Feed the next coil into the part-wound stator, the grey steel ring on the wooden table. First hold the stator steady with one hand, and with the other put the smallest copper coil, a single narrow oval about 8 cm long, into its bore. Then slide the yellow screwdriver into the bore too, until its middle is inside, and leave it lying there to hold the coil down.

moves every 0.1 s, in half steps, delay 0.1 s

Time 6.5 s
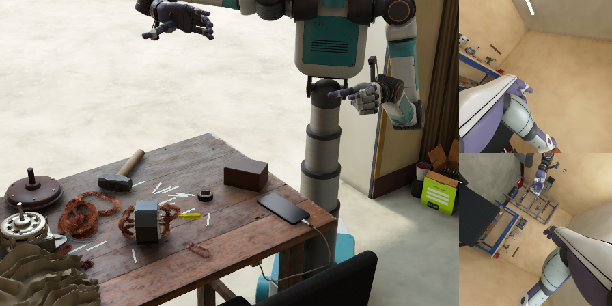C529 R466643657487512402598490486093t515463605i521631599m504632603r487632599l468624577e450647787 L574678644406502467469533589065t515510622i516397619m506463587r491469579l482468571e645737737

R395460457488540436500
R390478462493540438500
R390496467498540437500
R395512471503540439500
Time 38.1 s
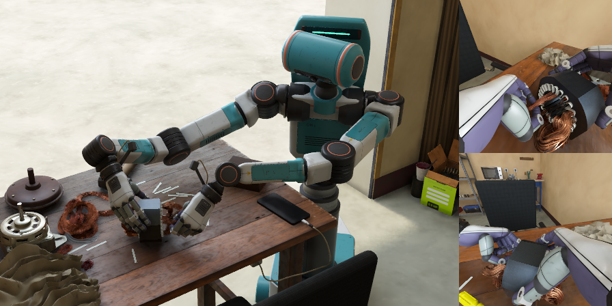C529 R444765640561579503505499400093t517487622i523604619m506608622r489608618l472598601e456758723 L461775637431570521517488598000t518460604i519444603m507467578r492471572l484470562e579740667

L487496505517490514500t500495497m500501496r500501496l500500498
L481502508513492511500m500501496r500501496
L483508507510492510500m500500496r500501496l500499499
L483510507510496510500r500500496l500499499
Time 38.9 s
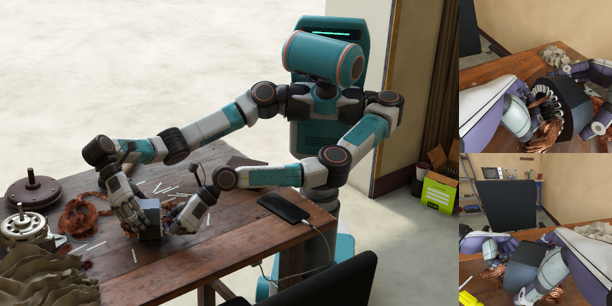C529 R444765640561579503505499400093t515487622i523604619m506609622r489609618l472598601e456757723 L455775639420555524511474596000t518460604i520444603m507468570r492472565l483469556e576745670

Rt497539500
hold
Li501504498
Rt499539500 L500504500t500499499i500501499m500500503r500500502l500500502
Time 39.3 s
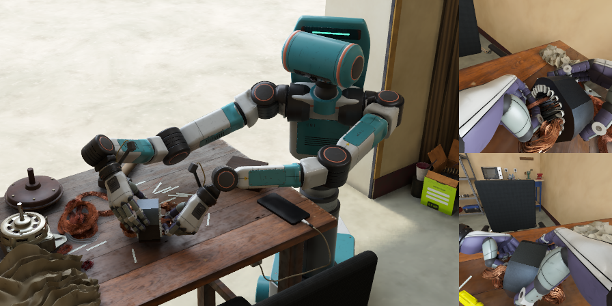C529 R443765640561579503505499400093t515487622i523604619m506609622r489609618l472598601e456757723 L455775639420555524511473596000t518460604i519444603m507468570r492471564l483469556e576745670

L501506497t499505500i499495501m500498507r499499506l500500508
Lt499509501i498491502m500498512r499498512l500499509
L501504497t499510502i499491502m499497513l499499511
Rt501539501m499492501 Lt498510503r500498507
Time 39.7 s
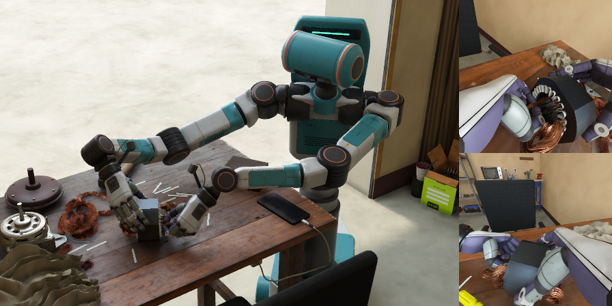C529 R443764640561579503505499400093t515487622i523604619m505609622r489609618l472598601e456757723 L455776639420555524511473596000t519463603i518438604m507466579r492470573l483469563e576745670

Lt497509501i500498500r500499503
Lt497509501m500499502l500499502
Lt496508500l500499502
Rt502540500m498493501r501490503 L506498503t496508501m500499501
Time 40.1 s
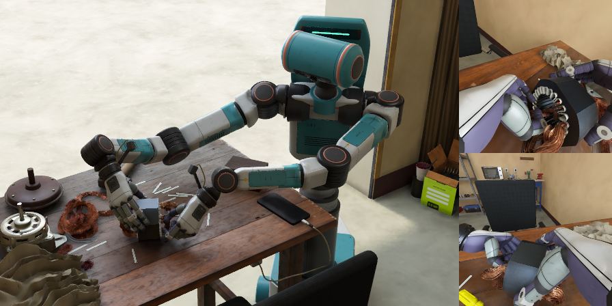C529 R443765640561579503506499400093t515486621i523603619m505608621r489608618l472598601e456757723 L455776638420555524511473596005t519469603i518434605m506464586r491469578l482468569e576745670

L515496503t496507501
L530494500497502499500
L542494498496504497500t495506501e546494468
L550500495494506494500t493506500e552492467
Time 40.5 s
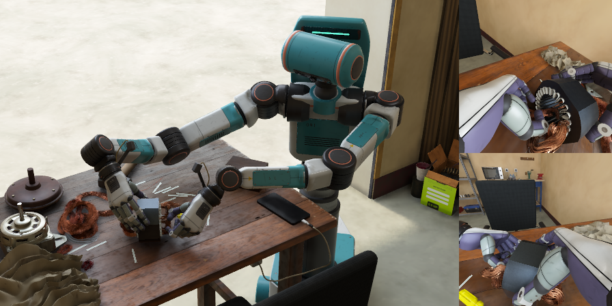C529 R443765640561579503506499400093t517486622i523604619m504608621r488608618l472598601e456757723 L460774638421556524511474596008t521472603i518434605m506464587r491469578l482467570e582745666

Ri496485503r502492503 L550506495492506493500t492504500e550496470
L538506498493506495500t493502500
Rt498539501i496484504r502491503 L524502498t500497500
Rt496538500i497482504m500491502r503488504 L512502498497504499500t503495500
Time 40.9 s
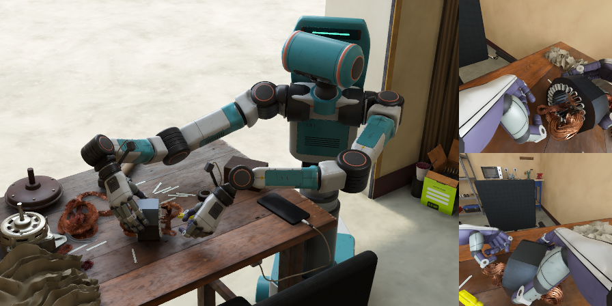C529 R443765640561579503505500400093t519488622i522605618m504609621r488609618l472598601e456757722 L468775638423560524513478597011t513475603i518434605m506464587r491469578l482467570e589744662

Lt504495500
L500500500
Rt495538500m501491502 Lt502499501
L499502498499500498500t501501501i500501500
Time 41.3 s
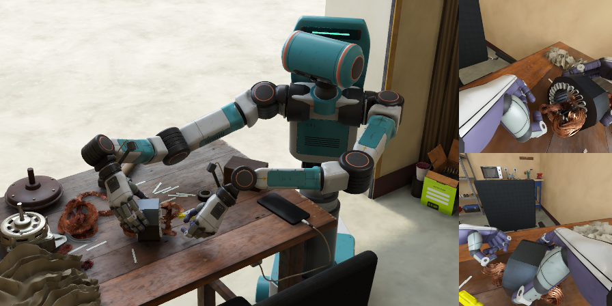C529 R443765640561579503505500400093t518488622i522605618m504609621r488609618l472598601e456757722 L469775638424560525515479597006t517470603i518434605m506464587r491469578l482467570e591744661

Rt494538500 L496510497494500494500t500497500i500505499
L493520499489502488500t500496500
L491526500487504484500i501505500
L490528499487506484500t500497500i501504499
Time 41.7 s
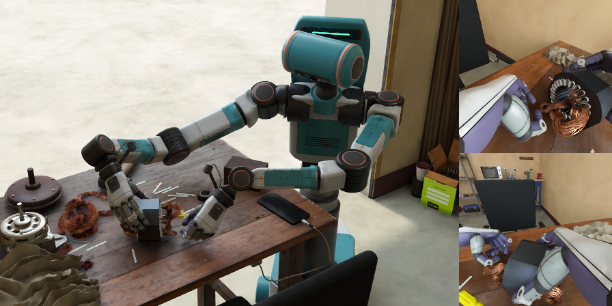C529 R443765640561579503505500400093t518488622i523605618m505609621r488609618l472598601e456757723 L468779638429567521515484598001t518467604i518439604m506464587r491469578l482467570e587744662

Rt493538500 L486522499489504488500t500498500i501504499
L478514501t500498500i500505499
L476506502t500497500i500504499
L478502501502498504500t500496500i500504499
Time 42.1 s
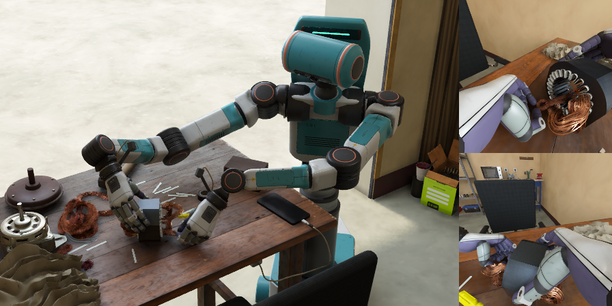C529 R444765640561579503505500400093t517487622i523605619m505609621r488609618l472598601e456758723 L464783638433572519516489598000t518465604i519443603m506464587r491469578l482467570e583744665

L479500503506496506500t500496500i501504499
L479498503508496510500t500496500i501504499
L479496503508496511500t500497500i501504499
L479498503511494512500t500497500i500504499
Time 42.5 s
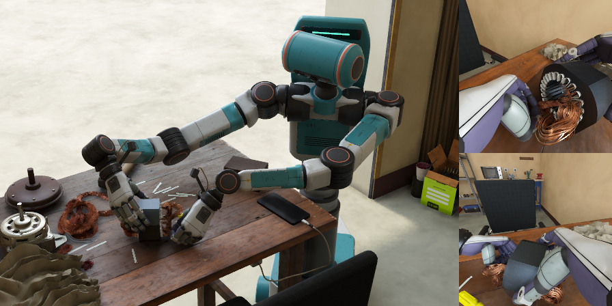C529 R444765640561579503505500400093t517487622i523605619m505609621r488609618l472598601e456758723 L459782638428567521514485598000t517460604i520448602m506464587r491469578l482467570e578745668

L479498503511494512500i500503499e488504511
L483500502511496512500t500497500e490504508
L488502502507498508500
Lt502496499l500500501
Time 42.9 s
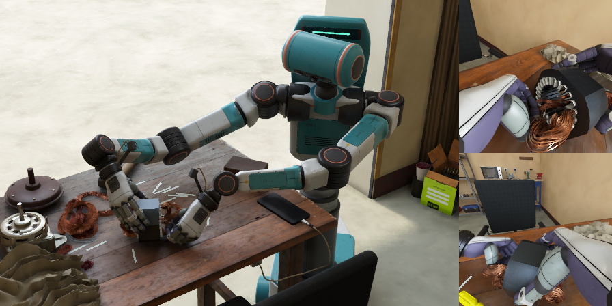C529 R443764640561579503505500400093t515487622i523605619m505609621r488609618l472598601e456757723 L456780639423560523513480597000t514459605i520449603m506464587r491469578l482468570e577746670

Rt497538500 L492504502
hold
Rt499538500
L502502499
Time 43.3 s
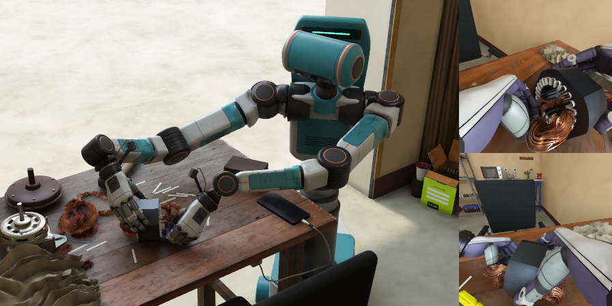C529 R443764640561579503505500400093t514487622i523605619m505609621r488609618l472598601e456757722 L456780639423560522513480597000t514459605i520449603m506464587r491469578l482468570e577746670

L509502495502502499500t503501499i500501499
L515502494501504497500t503499498i501503498m500501499r500500499l500500499
L521500493500504496500t502496496i501505496m500502496r500501496l501501497
L522500495499504494500m500502496l501501496
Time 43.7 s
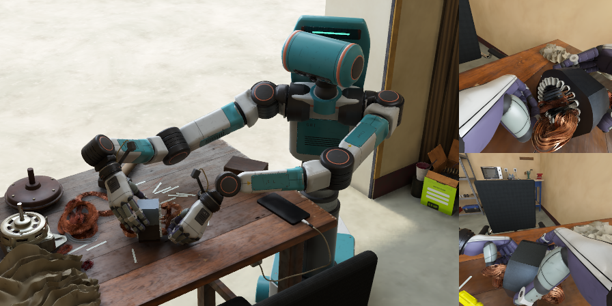C529 R443765640561579503505499400093t516487622i523605619m505609621r488609618l472598601e456757723 L459781638424561524515480597000t517460604i520449602m506464586r492469578l482468569e578746668

L518498495m500502496r500501496l502501496
L510498497499502498500m500502496r500501496l502500496
Lm500502496r500501496l501500496
Lt501498498i500500499m500501496r500501496l501501496
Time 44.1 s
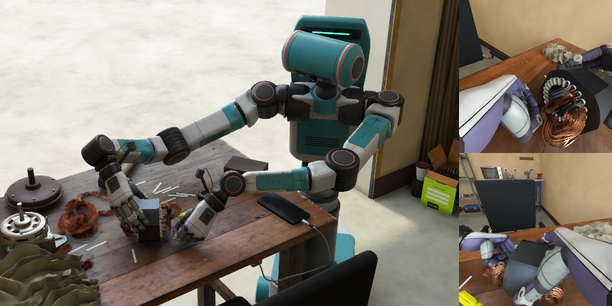C529 R443765640561579503505499400093t516487622i523605619m505609621r488609618l472598601e456757723 L462780637426563525516480597000t517460604i520450601m506467580r492470573l484469563e582746666

Lt501499499m500501496r500501496l500500497
Li500499500m500500497r500501496l500500499
Lr500500497l500499501
Rt499520503i498491503m500496501r501495502 L504500500m500499500r500499499l500500503
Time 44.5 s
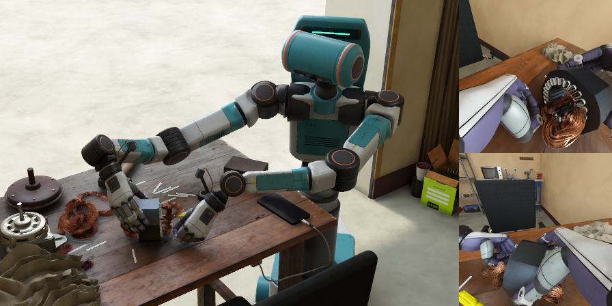C529 R443765640561579503505499400093t516487622i523605619m505609621r488609618l472598601e456757723 L462780637426563525516480597000t517460603i520448601m506467577r492471569l483469560e582746666

Rt499500500i500501500m500501500r500501500 L516496500499498498500m500499501
Rt499499500 L534488500496494497500
Rm500501499r500502499l500501499 L552482499496492497500i500501499m500500501r499500500e552486469
R501496497t499502500i500502499m500502499 L572476497496490497500t501498499m500500501e567482463
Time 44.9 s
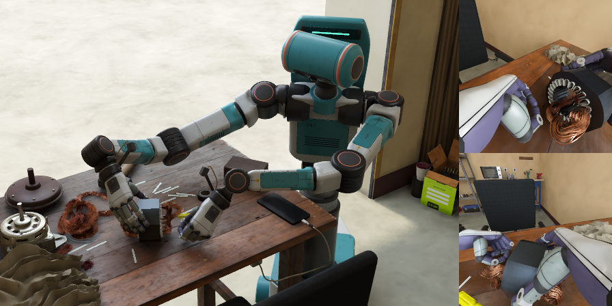C529 R443765639561579503505500400093t518482621i523606618m505610621r488609618l472598601e456757723 L467779637426564522513482598000t517460603i520448602m506467577r492470570l483469562e586745664

R500482500t499502500i500503498m500502498r500502499l500502499 L585470497496490497500e578484464
R497462499t499499498i500505497m500505497r500506497l500504498 L593468495496488497500i500501500r500500499e583484468
R496442500t503494495i499510494m499507495r500507495l500509494 L596468496496486497500l501499501e581482474
R496430502t499491494i499510493m499509493r499508494l500515489 L589470497496488497500e575484479
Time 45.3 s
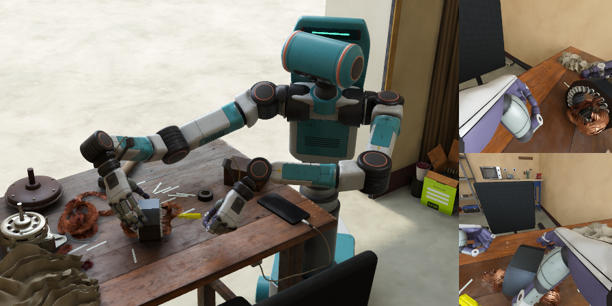C529 R443758639561579503505500400093t517481619i523611615m505615618r488615615l472602598e456753720 L488772636426566511502485599000t517460603i520448601m507467578r492470571l483469563e607741655

R496428502t500491494i499511491m499509492r499507494 L578474496498490496500e565484485
R496438500t497491493i499509492m500509492r499508493l498511489 L560480497498492496500e550488491
R497456499t499491493i499508492m500509492r500508492 L540486498499494498500e532492496
R500476500m500505495r500507493l499505495 L522492499
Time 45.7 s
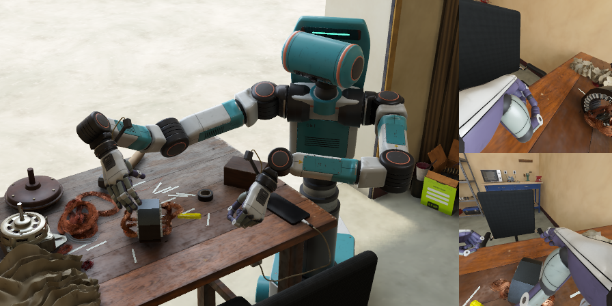C529 R442745639561579503505500400093t515469611i522624605m504626608r487625607l470617585e456745716 L502767635426567505495487599000t517460603i520448602m507467578r492470571l483469563e618738652

R500490500t500497496m500502498r500504496l499504495 L509496500
Rt500499498
Rm500500501
hold
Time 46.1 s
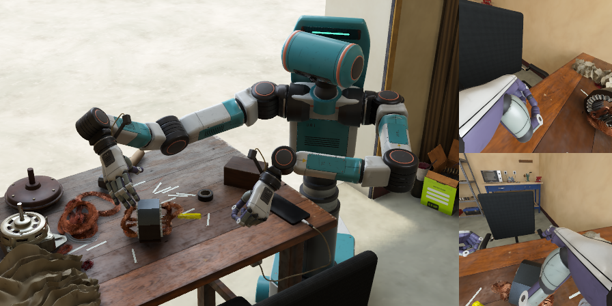C529 R442743639561579503505500400093t515466607i521626602m504628606r487629603l469621581e456744716 L503767635426567505495487599000t517460603i520448602m507467578r492470571l483469563e619738652

hold
hold
Rt500502503i499497504m500494503r500498501
Rt501506508i497490509m499470510r499480510l500494507
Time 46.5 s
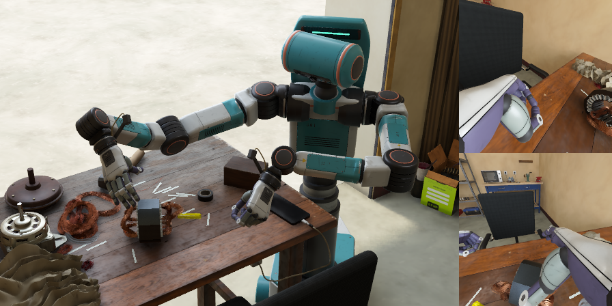C529 R442743639561579503505500400093t515467608i521626603m504627607r487629603l469621580e456744716 L503767635426567505495487599000t517460603i520448602m507467578r492470571l483469563e619738652

Rt501515513i495483514m500436505r500441511l503466522
Rt501519512i496482512m502421483r502418490l508433515
Rt500517507i497486508m502441475r504426470l511422488
Rm502471478l509444473
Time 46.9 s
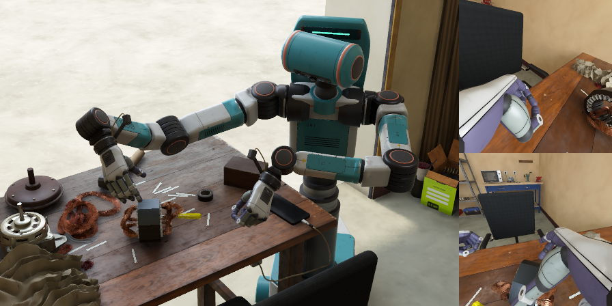C529 R442743639561579503505500400078t516485622i516607617m505548601r489548602l476559599e456744716 L503767635426567505495487599000t517460603i520448602m507467578r492470571l483469563e619738652

Rt499505500m501492490l505476476
Rm501495493
Rr500499497l501499495
Rr500499497l501499498e495494507
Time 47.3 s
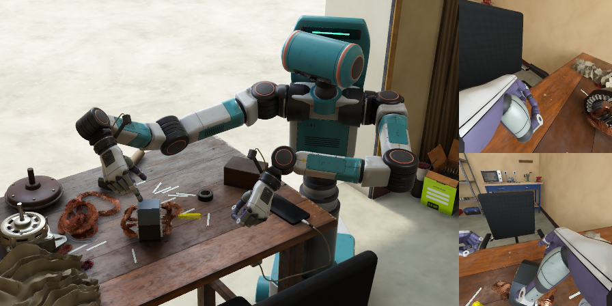C529 R442743639561579503505500400066t515490622i516604618m506538589r491533584l480535576e456744716 L503767635426567505495487599000t517460603i520448602m507467578r492470571l483469563e619738652

Rr501498494l502498496e489488517
Rr501499497l501499498e486482524
Rr500499497l501499498e486480524
Re489480522
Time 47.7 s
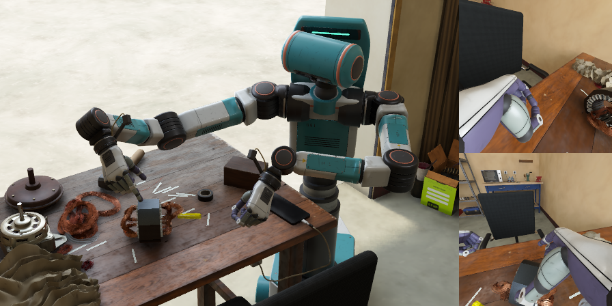C529 R442743639561579503505500400065t515490622i515604618m507537587r492532580l482533571e454742719 L503767635426567505495487599000t517460603i520448602m507467578r492470571l483469563e619738652

Re490480519
Re490478519
Re491478516
Re493478515
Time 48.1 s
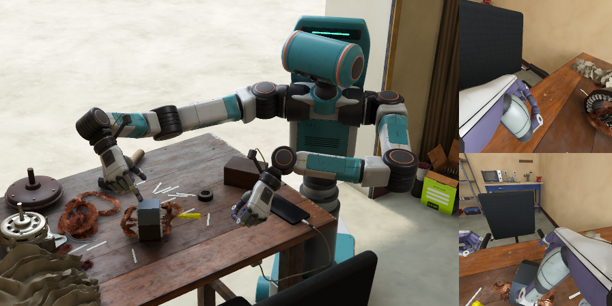C529 R442744639561579503505500400065t515490622i515604618m507537587r491532579l482532571e451737723 L503767635426567505495487599000t517460603i520448602m507467578r492470571l483469563e619738652

Re494478515 L501498502
Re495480512
Re497480511
Re497478511
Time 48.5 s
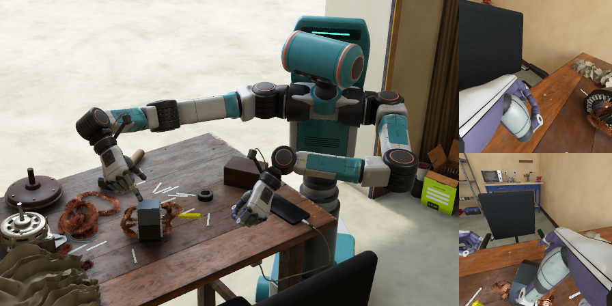C529 R442744639561579503505500400065t515490622i515604618m507537587r491532579l482532571e450731727 L503767635426567505495487599000t517460603i520448602m507467578r492470571l483469563e619738652

hold
hold
hold
hold
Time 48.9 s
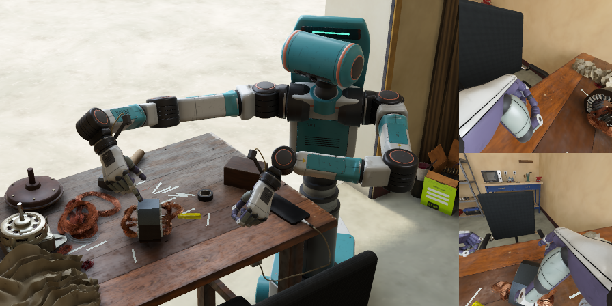C529 R442744639561579503505500400065t515490622i515604618m507537587r491532579l482532571e450729728 L503767635426567505495487599000t517460603i520448602m507467578r492470571l483469563e619738652

R506498506500500504500t500503500i500498500 L509496500499498498500
R513500511500500512500t500507500i500495501 L521492500497496499500
R522502520500500521500t500510500i500492502 L537486500497494499500
R531504527499502528500t500511500i499491503 L551482497497494499500
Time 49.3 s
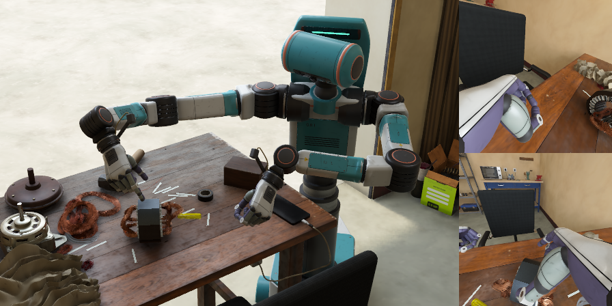C529 R443744640556583503505501400059t515494622i516600619m507537587r491532579l482532571e449730731 L506766634427568503493488599000t517460603i520448602m507467578r492470571l483469563e620737652

R536506533498502533500t500509498i499491501 L566476496497492499500e555482497
R540506535499500535500t500511491i500490494e489492563 L578472496497488499500e564476499
R539506533500500537500t500511487i500489489 L582470496496488497500e565480503
R539504533500502537500t501509488i502489485 L585470497496488497500e567482506
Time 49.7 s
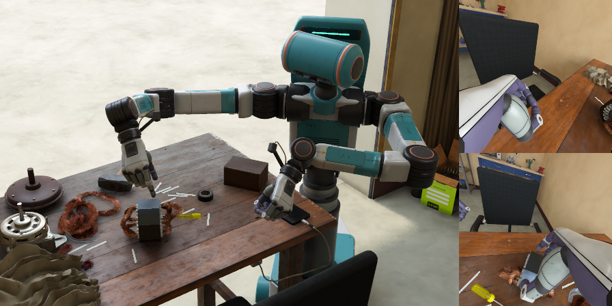C529 R450746647533594502503501400039t515508617i515588619m507537587r491532579l482532571e446729744 L521761633427568496485490598000t517460603i520448602m507467578r492470571l483469563e632734652

R539506533499502535500t501509491i501489489 L585472497498488496500e569482510
R539508533499500535500t501506496i502490494 L584472495498488496500e567480514
R539508533501500536500t501505497i501497498 L584470495496488497500e564480517
R541510532501500536500t501504498i501497499 L585470497496488497500e568484520
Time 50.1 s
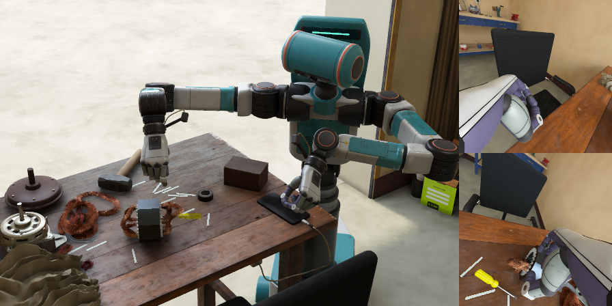C529 R459748655503600501502501400022t516519606i517574605m507537587r491532579l482532571e445728755 L543754632429570486475493597000t517460603i520448602m507467578r492470571l483469563e651729655

R540512531500500537500t500501500 L587470496495488496500e565486523
R539516529500502537500t500504499i501493498m500499498r500499497l501500498 L584472495495488496500e567484527
R537526521500502534500t500501499i500499500m500499500r500500499l501500500 L582472496496488497500e565484531
R535536515500500534500t500504499i500498500m500499499r500500499l501500500 L579472495496488497500e561486533
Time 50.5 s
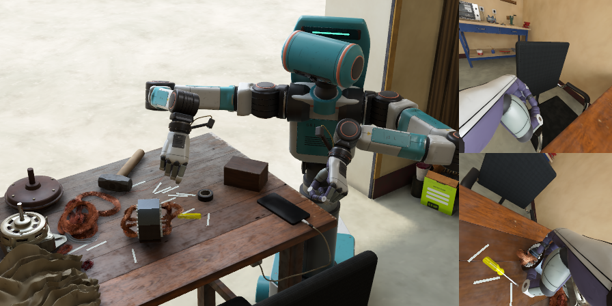C529 R466752661475597501500501400016t517522605i518570604m507536586r491531578l482532570e445729757 L562747630433570478466497594000t517460603i520448602m507467578r492470571l483469563e666726661

R535542510501500536500t500500499i499502501m500500501l500500501 L569476497496488497500e555490529
R536546508500502537500 L555480497497490499500e544490526
R534550504500502537500t500499500 L539486497499494498500e531494519
R532548505500500537500i500501500 L525492500
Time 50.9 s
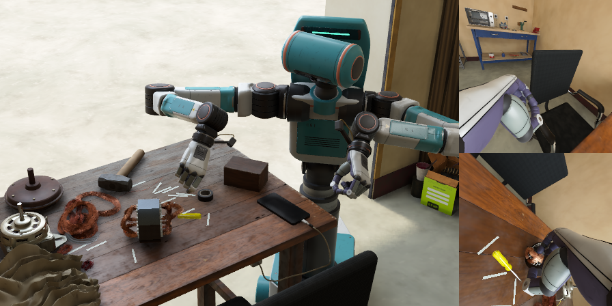C529 R472761663453588501499501400016t517523604i517572605m507536587r491531578l481532570e445730753 L573744629435570472459499591000t517460603i520448602m507467578r492470571l483469563e674724666

R531544506500500534500 L512496500
R531542506500502530500 L504498500500498500500
R523532504499502523500
R513520502500500516500
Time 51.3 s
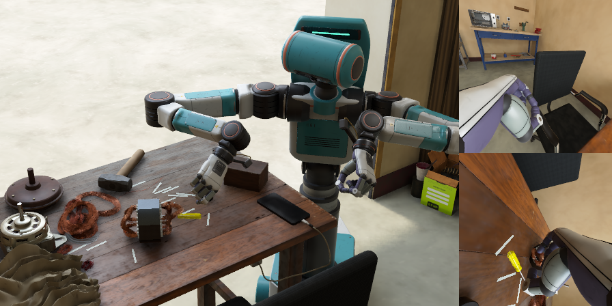C529 R478771664432573502498500400017t517523604i517573605m507536587r491531578l481532570e447734739 L576743629436571471458499591000t517460603i520448602m507467578r492470571l483469563e677724667

R506508503
hold
hold
hold
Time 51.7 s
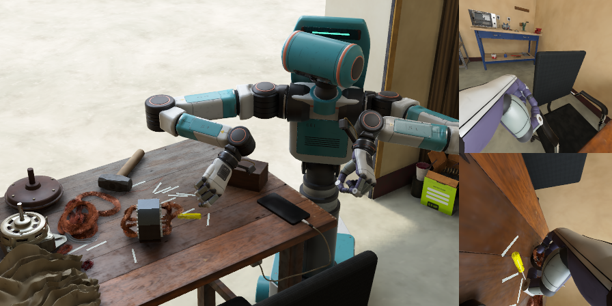C529 R479772664429571501498500400017t517523604i517573605m507536587r491531578l481532570e447735737 L576743629436571471458500591000t517460603i520448602m507467578r492470571l483469563e677724667

R496508500
R491520500
R485534501
R480544502
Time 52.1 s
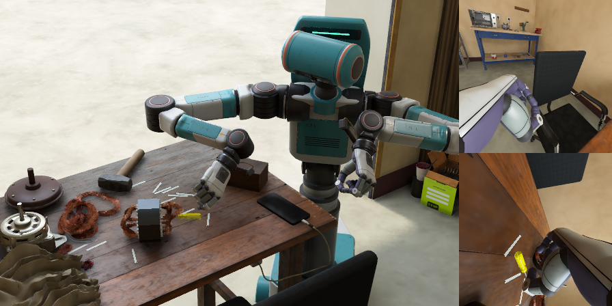C529 R478775664429571501498500400017t517523604i517573605m507536587r491532578l481532570e447736738 L576743629436571471458500591000t517460603i520448602m507467578r492470571l483469563e677724667

R487546501
R496540500
R498530501
R498520501
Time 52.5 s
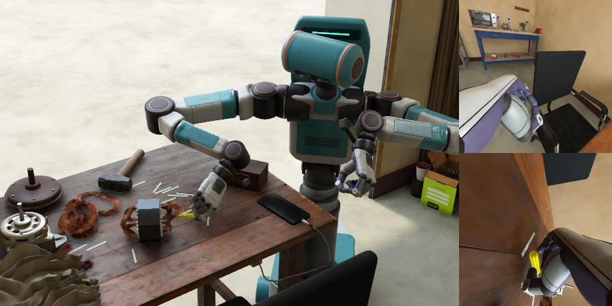C529 R475784664429571502498500400017t517523604i517573605m507536587r491531578l481532570e447739741 L576743629436571471458499591000t517460603i520448602m507467578r492470571l483469563e677724667

R501512502
R501508502
hold
Rt501500500i500500501
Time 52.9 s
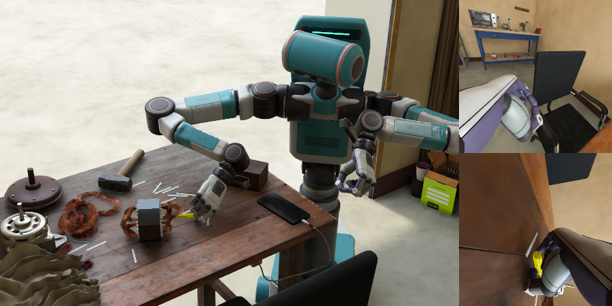C529 R475785664429571501498499400016t516523604i517573605m507536587r491531578l481532570e447739741 L576743629436571471458500591000t517460603i520448602m507467578r492470571l483469563e677724667

Rt501501500i500499501
Rt501505500i500496501
hold
Ri500495500
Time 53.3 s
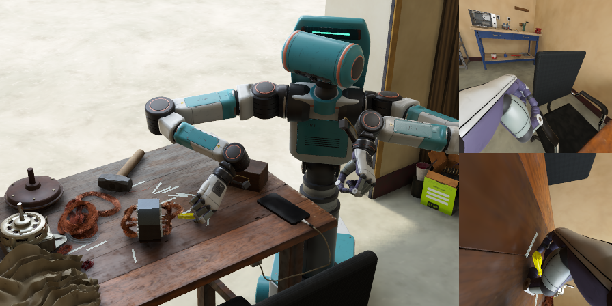C529 R475785664429571501498499400014t516525604i517572605m507536587r491532578l481532570e447739741 L576743629436571471458499591000t517460603i520448602m507467578r492470571l483469563e677724667

Rt501503500i501495500
hold
Rt501502500i501495500
Rt501502500i501495499
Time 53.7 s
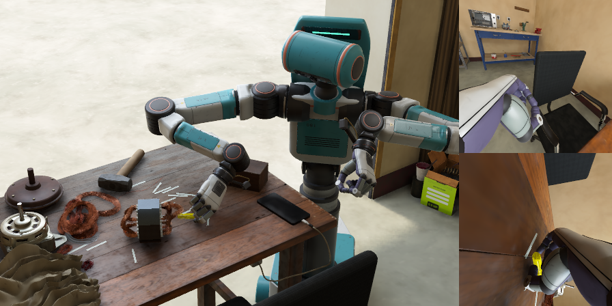C529 R475785664429571500498499400010t517528604i517571606m507536587r491531578l481532570e447739741 L576743629436571471458499591000t517460603i520448602m507467578r492470571l483469563e677724667

Rt501502500
Rt501502500i501494499
hold
Rt501502500
